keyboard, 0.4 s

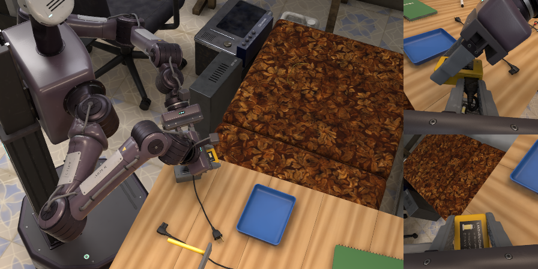R 27 1273 909, 49 76 42, 34 28 -90, 45. L -30 1270 929, 31 51 -80, -93 -4 -38, 19. Camera 1386, 0 79 61, 100 0 0

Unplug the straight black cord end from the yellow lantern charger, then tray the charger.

R> x10 L> a2 r3 w7 j1 x19
